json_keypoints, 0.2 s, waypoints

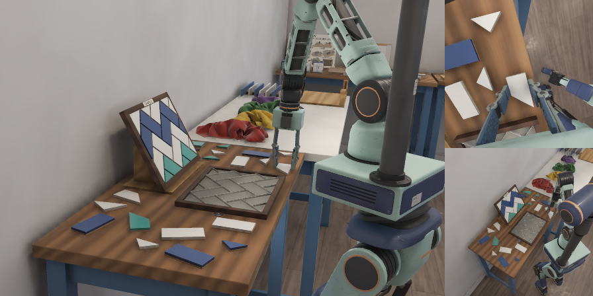R 426 -172 26, 0 1 -100, -90 -44 -1, 47. Base. Camera -536 1175 554, 65 -70 -29, -72 -69 4
{"arm": {"points": [426.0, -172.4, 145.9, 456.7, -156.9, 26.1, 396.2, -186.4, 25.7]}, "base": [0.0, 0.0, 0.000]}

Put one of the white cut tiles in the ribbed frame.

{"arm": {"points": [426.1, -170.1, 154.9, 454.1, -155.7, 35.1, 399.0, -183.2, 34.7]}, "base": [0.0, -0.3, 0.000]}
